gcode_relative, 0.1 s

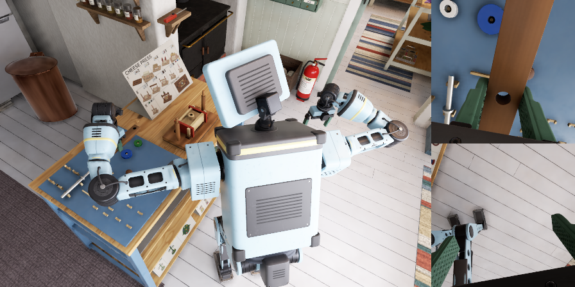R 326 -380 939, 1 -1 -100, 1 -100 1, 110. L 321 584 967, 0 1 -100, -66 -75 -1, 36. Base. Camera -501 345 1892, 63 -16 -76, -20 -98 4

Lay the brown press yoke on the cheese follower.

T2 G91 G1 X11.8 Y-19.9 Z4.4 A0.0 B0.0 C0.0 S25.3
